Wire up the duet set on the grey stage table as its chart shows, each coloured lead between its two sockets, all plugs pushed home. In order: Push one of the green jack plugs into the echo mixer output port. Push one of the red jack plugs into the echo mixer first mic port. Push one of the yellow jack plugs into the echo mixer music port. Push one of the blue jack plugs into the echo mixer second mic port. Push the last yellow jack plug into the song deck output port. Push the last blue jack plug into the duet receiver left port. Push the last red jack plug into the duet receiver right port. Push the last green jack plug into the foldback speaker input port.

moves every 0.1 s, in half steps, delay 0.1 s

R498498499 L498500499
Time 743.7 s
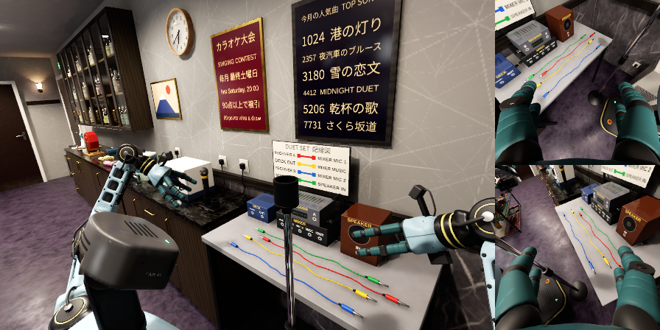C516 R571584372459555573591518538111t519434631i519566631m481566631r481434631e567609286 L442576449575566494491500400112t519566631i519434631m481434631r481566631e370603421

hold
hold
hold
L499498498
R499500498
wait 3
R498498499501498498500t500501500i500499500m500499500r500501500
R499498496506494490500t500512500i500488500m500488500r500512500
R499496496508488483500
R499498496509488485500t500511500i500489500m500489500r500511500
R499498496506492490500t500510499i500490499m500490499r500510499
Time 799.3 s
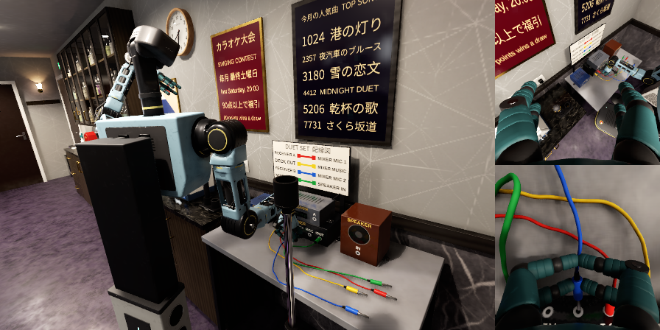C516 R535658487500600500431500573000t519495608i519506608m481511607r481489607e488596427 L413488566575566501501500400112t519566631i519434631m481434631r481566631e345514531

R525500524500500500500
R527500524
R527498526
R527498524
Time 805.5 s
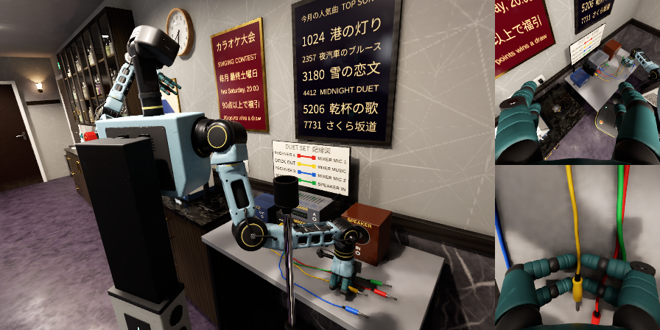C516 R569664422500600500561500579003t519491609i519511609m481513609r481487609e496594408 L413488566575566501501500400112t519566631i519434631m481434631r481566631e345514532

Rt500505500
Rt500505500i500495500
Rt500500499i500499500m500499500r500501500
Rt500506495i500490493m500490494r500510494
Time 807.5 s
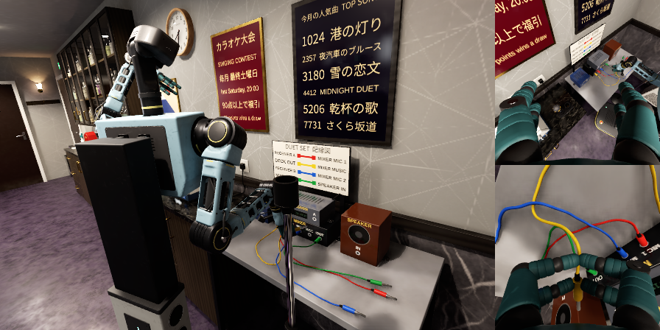C516 R533638468531595509500490600000t519496608i519508609m481511607r481489608e469591403 L413488566575566501501500400112t519566631i519434631m481434631r481566631e345514532

R388504641533438531500e517514535
R391514636518438528500e532522558
R394524631502438524500e542524582
R400536625486440516500e546524606
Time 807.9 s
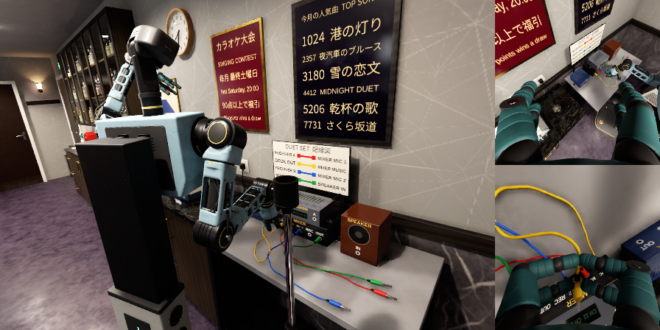C516 R514639493507594533470471591000t519496608i519508609m481511607r481489608e470593407 L413488566575566501501500400112t519566631i519434631m481434631r481566631e345514532

R405546618471442508500
R410552613463446499500
R418554606457450493500
R429550593460458490500
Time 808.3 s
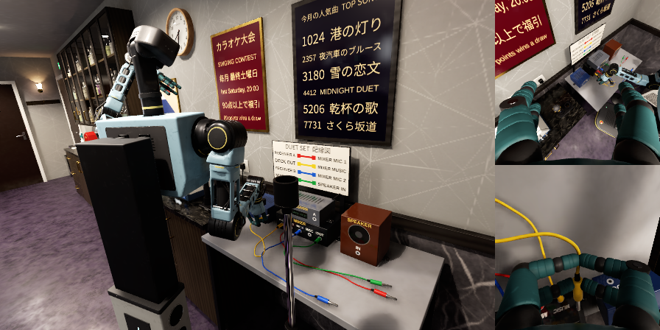C516 R499647511495598519445481581000t519496608i519508609m481511607r481489608e477596425 L413488566575566501501500400112t519566631i519434631m481434631r481566631e345514532

R448544580466464488500e538472629
R473538561479476491500e536472596
R499532542488486493500
R510522522
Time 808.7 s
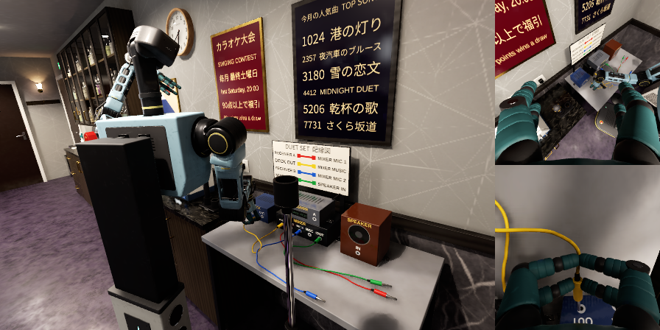C516 R491654523499600501431499572000t519496608i519507608m481511607r481489608e482593445 L413488567575566501501500400112t519566631i519434631m481434631r481566631e345514531

hold
hold
hold
hold
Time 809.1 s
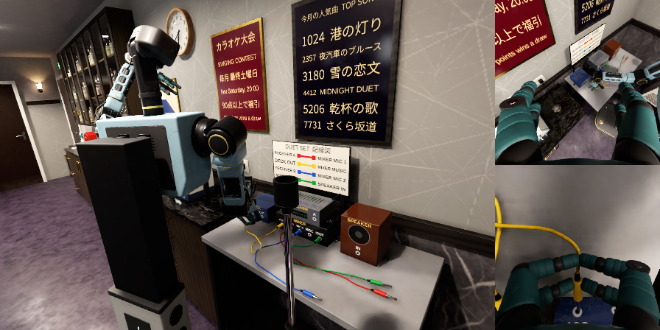C516 R492656525500600499429500571000t519496608i519507608m481511607r481489608e485591450 L413488566575566501501500400112t519566631i519434631m481434631r481566631e344514531

hold
hold
R510508506502504499500
R518514512502506499500
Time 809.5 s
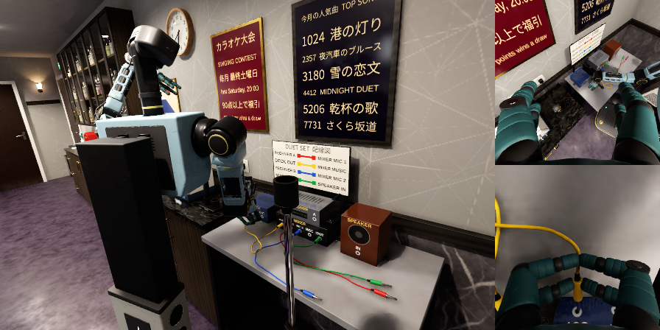C516 R492656525500600500429500571000t519496608i519507608m481511607r481489608e485591450 L413488566575566501501500400112t519566631i519434631m481434631r481566631e345514531

R523512519
R524506521
R524502521
R525500523
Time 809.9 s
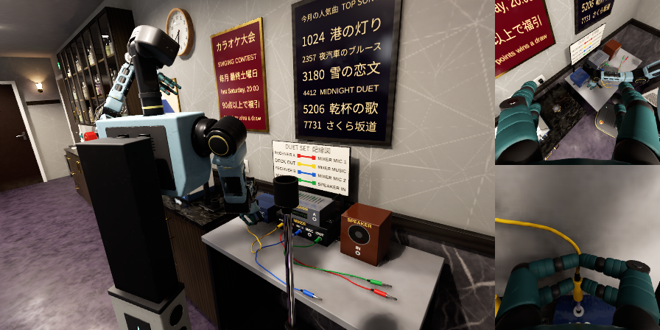C516 R495658528500600500431500573000t519496608i519507608m481511607r481489608e486590453 L413488566575566501501500400112t519566631i519434631m481434631r481566631e345514531

R526498522
R526498522
R529498525
R527500524
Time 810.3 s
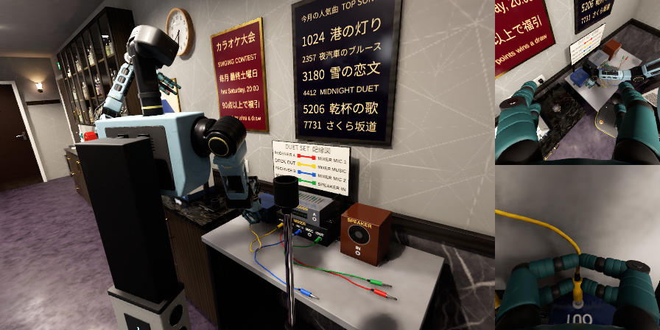C516 R498658532500600500431500573000t519496608i519507608m481511607r481489608e489588457 L413488566575566501501500400112t519566631i519434631m481434631r481566631e344514531

R525498523
R521498515
R510498506
R501498498
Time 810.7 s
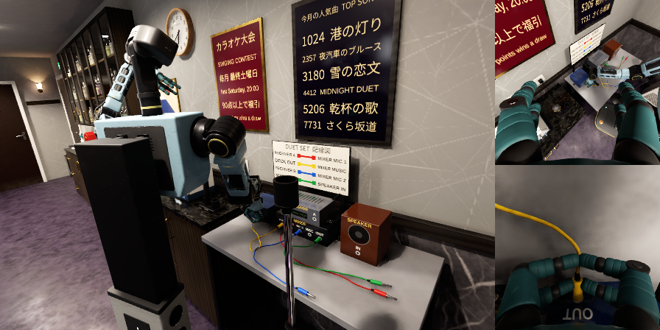C516 R501658534500600500431500573000t519496608i519507608m481511607r481489608e490585460 L413488566575566501501500400112t519566631i519434631m481434631r481566631e345514532

R499498496
R499500496
R499500496
hold
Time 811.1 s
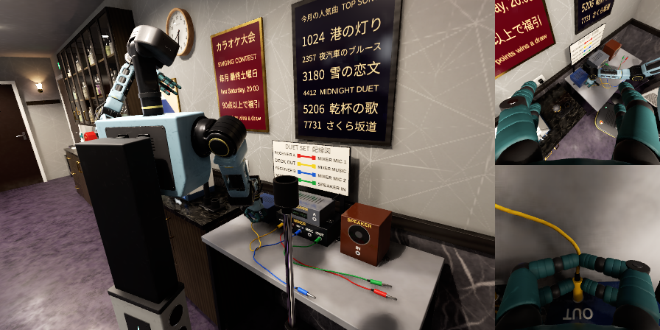C516 R500658534500600501431500573000t519496608i519507608m481511607r481489608e490586459 L413488566575566501501500400112t519566631i519434631m481434631r481566631e345514532

hold
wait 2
Rt500511488i500482481m500482484r500518483
R501500498t500502495i500492491m500491493r500509492
Rt500489500i500506499m500504500r500497499
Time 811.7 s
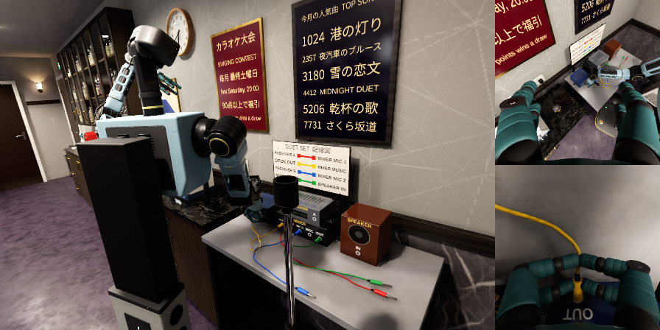C516 R500658534500600500431500573000t519496608i519507608m481511607r481489608e490586459 L413488566575566501501500400112t519566631i519434631m481434631r481566631e345514531

Rt500486501i500512501m500508502r500492501
Rt500485502i500514502m500509501r500491501
R501498498t500492501i500509502m500508502r500492502
Rm500503501r500497501
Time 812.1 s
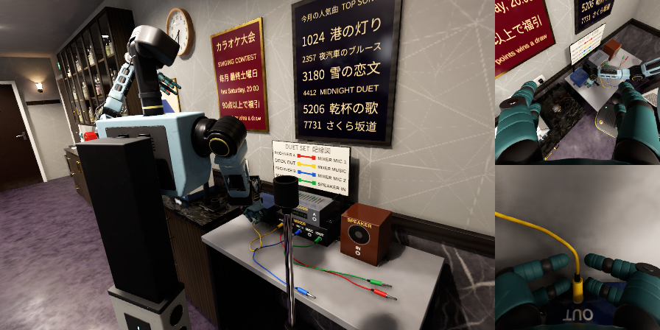C516 R500658534500600500431500573020t519481609i519518609m481518609r481481608e490586459 L413488566575566501501500400112t519566631i519434631m481434631r481566631e344514531

hold
Rt500501500m500499500r500501500
hold
hold
R501498498
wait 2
R497476490t500492503i500508503m500508503r500492503
R495456481504504499500
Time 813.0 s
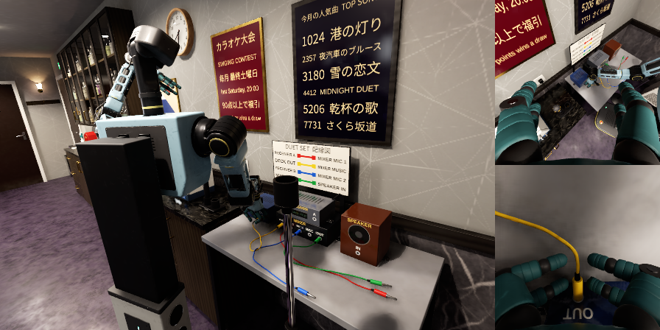C516 R501658534500600500431500573022t519481609i519520609m481520609r481480609e490586459 L413488566575566501501500400112t519566631i519434631m481434631r481566631e344514531

R501446450517516494500m500507502
R510450413530530488500
R521460375542548479500r500499500
R531466349548560471500
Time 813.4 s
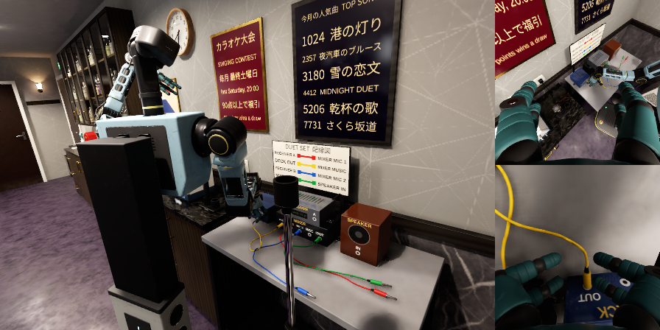C516 R501652529503600507436497577037t519473612i519527612m481527612r481473612e488591449 L413488567575566501501500400112t519566631i519434631m481434631r481566631e344514531

R537470335545568467500e432512288
R544476329535570468500e427488308
R548482326518572473500
R551488323503572479500
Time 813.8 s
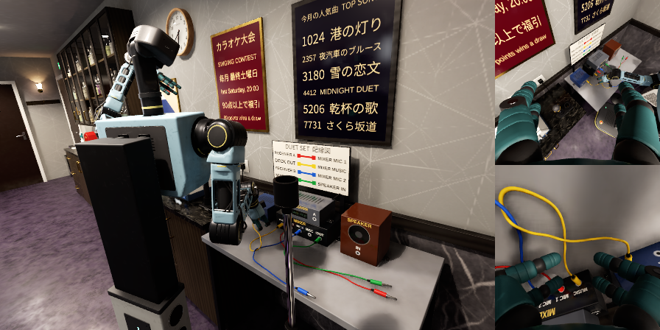C516 R507647503525593526466483593038t519473612i519527612m481528612r481473612e479596417 L413488566575566501501500400112t519566631i519434631m481434631r481566631e345514531

R553494323492572484500
R552498321485570491500
R552502319482570501500
R552504319482568509500
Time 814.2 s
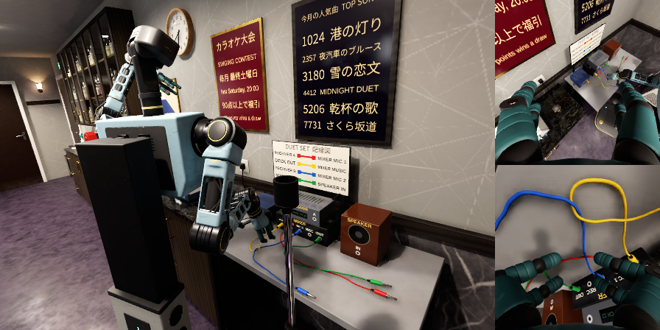C516 R515646476539591512501487599038t519473612i519527612m481528612r481473612e470590399 L413488566575566501501500400112t519566631i519434631m481434631r481566631e345514532

R552510319487568520500
R548514322494568531500
R545518331502564539500
R542520344509558543500
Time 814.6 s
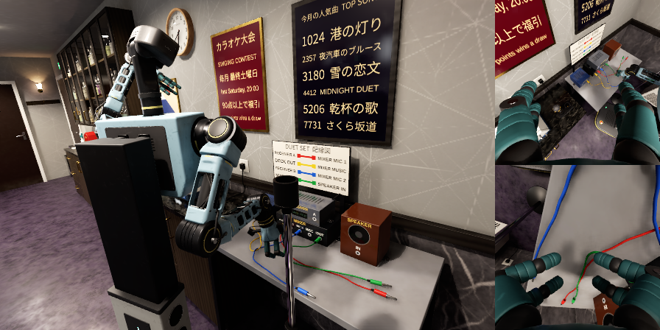C516 R522647449529595494536495593038t519473612i519527612m481528612r481473612e464585391 L413488566575566501501500400112t519566631i519434631m481434631r481566631e345514532

R535518367515550542500
R531514391517542535500
R525510415515534527500
R519508437513524517500
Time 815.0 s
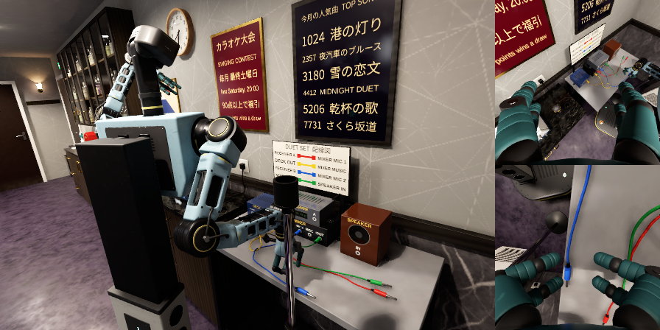C516 R527650429506600496560499580038t519473612i519527612m481528612r481473612e464582386 L413488566575566501501500400112t519566631i519434631m481434631r481566631e345514532

R513506462507514511500
R505502480503508505500
hold
hold
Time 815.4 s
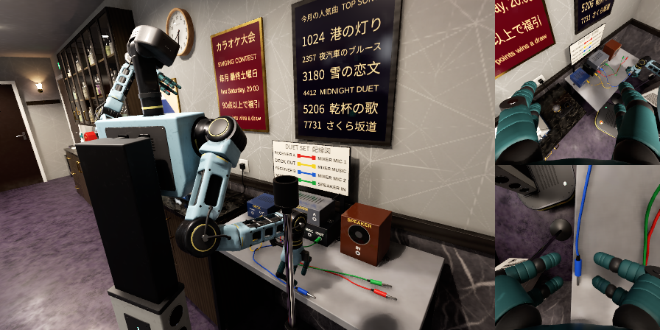C516 R529651423500600500566500575038t519473612i519527612m481528612r481473612e465581385 L413488566575566501501500400112t519566631i519434631m481434631r481566631e345514532

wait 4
R499502498
hold
hold
hold
R505524503t500502498i500498498m500497498r500503498
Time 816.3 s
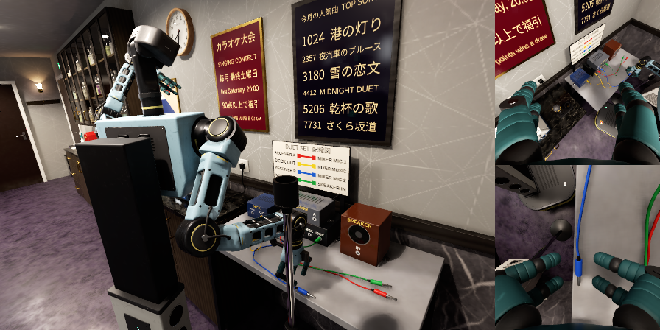C516 R529651423500600500567500575038t519473612i519527612m481528612r481473612e465581385 L413488566575566501501500400112t519566631i519434631m481434631r481566631e345514532

R507546504
R508560506t500503498i500498498m500497498r500503498
R505560503t500503499i500497499m500497499r500503499
R502546501t500504499i500497499m500497499r500503499
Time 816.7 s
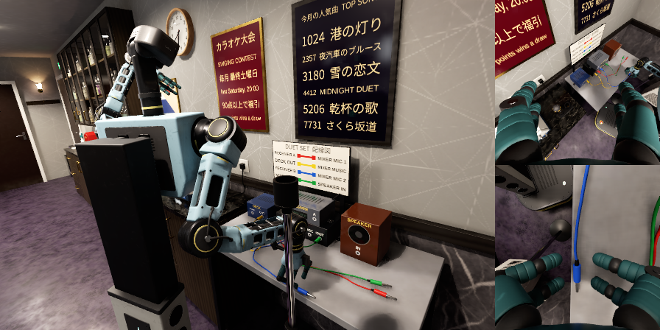C516 R530657424499600500567501575034t519475610i519526610m481525610r481475610e466583387 L413488566575566501501500400112t519566631i519434631m481434631r481566631e345514532

R500534500t500504499i500497499m500496499r500504499
R499520498t500505499i500494499m500494499r500506499
R499512498t500505500r500505500
R501506498t500505500i500495500m500495500r500505500
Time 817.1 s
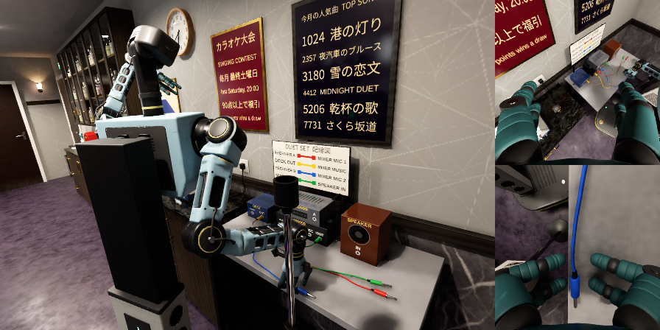C516 R530663424499600500567501575027t519479609i519523609m481522609r481478609e467584388 L413488566575566501501500400112t519566631i519434631m481434631r481566631e345514532

Rt500505500i500495500m500495500r500505500
Rt500505500i500495500m500495500r500505500
Rt500505500i500495500m500495500r500505500
R499500498t500505500i500495500m500495500r500505500
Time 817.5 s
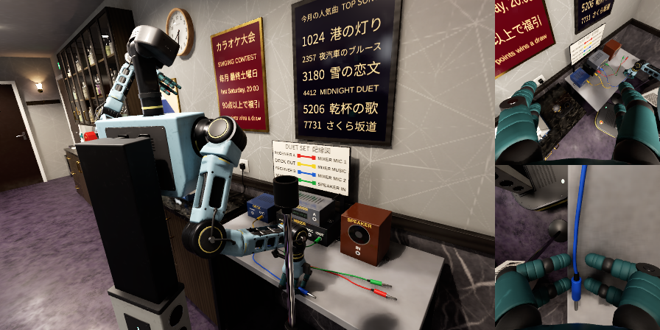C516 R530664424500600500567500575014t519486609i519516609m481515609r481485609e468584388 L413488566575566501501500400112t519566631i519434631m481434631r481566631e345514532

Rt500505500i500495500m500499500r500501500
Rt500505500i500495500m500501500r500499500
Rt500505500i500495500
Rt500505500i500495500
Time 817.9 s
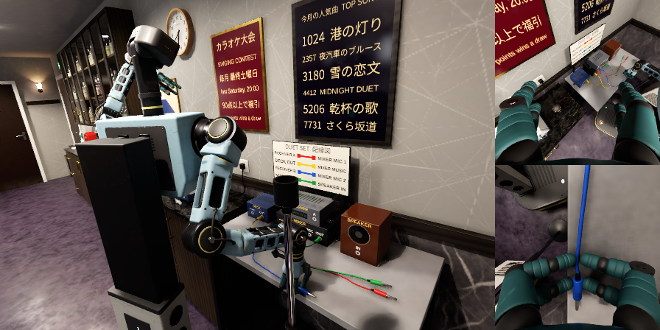C516 R530664424500600500567500575004t519491609i519511609m481513610r481487610e468584388 L413488566575566501501500400112t519566631i519434631m481434631r481566631e345514532

Rt500505500i500495500
Rt500506499i500494499
Rt500504497i500494496m500494497r500506497
Rt500510491i500485487m500485489r500515489
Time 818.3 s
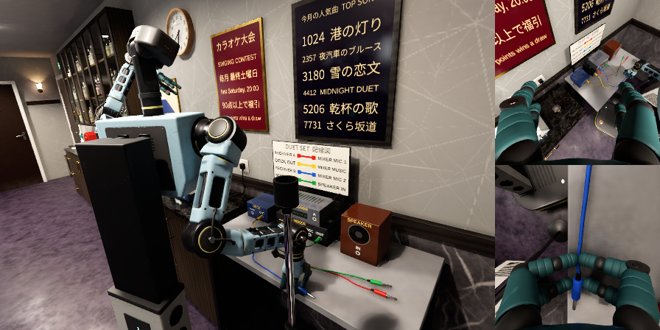C516 R530663424500600500567500575000t519495611i519509611m481514609r481486610e468584388 L413488566575566501501500400112t519566631i519434631m481434631r481566631e345514532

Rt500515484i500478477m500478481r500522481
Rt500516483i500477475m500479479r500521479
Rt500515484i500478476m500480481r500521480
Ri500478477
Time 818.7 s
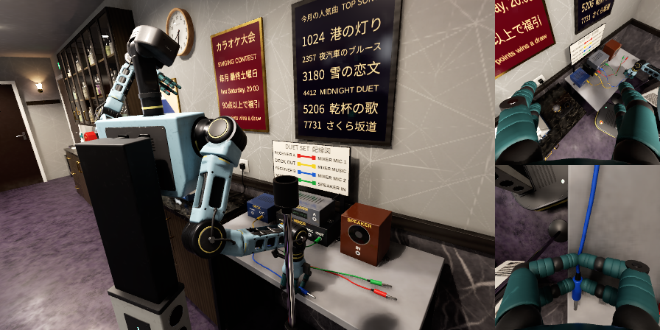C516 R530664424500600500567500575000t519495610i519507609m481511608r481489608e468584388 L413488566575566501501500400112t519566631i519434631m481434631r481566631e345514532

R499482498
R500458500501498498500
R506434523501490489500
R512418553503478479500
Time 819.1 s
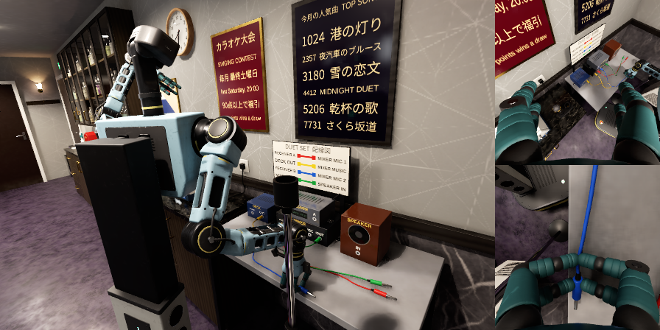C516 R530663424500600500567500575000t519496610i519507609m481511608r481489608e467584388 L413488566575566501501500400112t519566631i519434631m481434631r481566631e345514532

R515412589505464465500e485494500
R521412619509454454500
R516418639508442452500t500515485
R504426648505434455500
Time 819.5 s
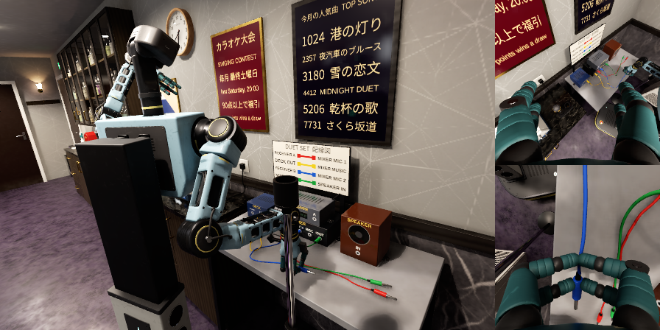C516 R532649435514599503554490584000t519496610i519507609m481511608r481490608e465583387 L413488566575566501501500400112t519566631i519434631m481434631r481566631e345514532

R486442642495426464500
R468460630481420474500t500514486i500479479m500482483r500519482
R452476618468416479500t500512488i500481482m500484486r500517485
R443486608461414483500t500511490i500483485m500486489r500514488
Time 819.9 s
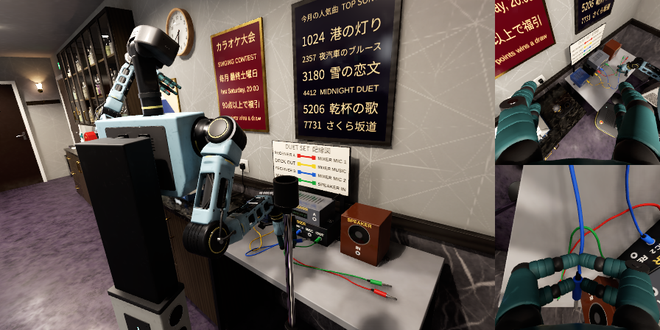C516 R532639458532594510517484597000t519496609i519507609m481511608r481490608e470586389 L413488566575566501501500400112t519566631i519434631m481434631r481566631e345514532

R442488608461410494500
R444486612467410509500m500485488r500515488
R455480613472414528500t500512489i500482484m500484487r500516487
R467474610478424543500i500482483r500516486e569532629
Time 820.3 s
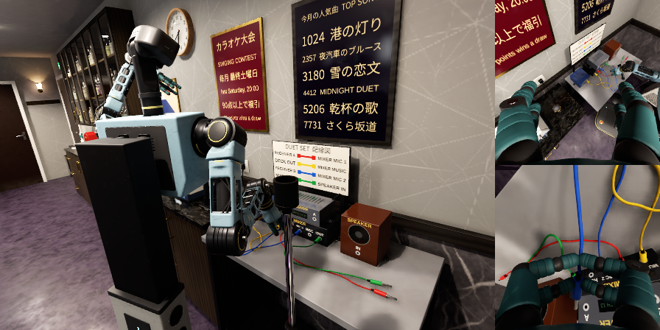C516 R523637475533594507470504595000t519496609i519507609m481511608r481489608e483592398 L413488566575566501501500400112t519566631i519434631m481434631r481566631e345514532

R479474601480434549500m500484486
R486476588484446548500t500512488i500481482m500483485r500517485
R498490571489462536500t500513488r500517484
R509504551494478524500t500513487i500481481m500482484r500518483
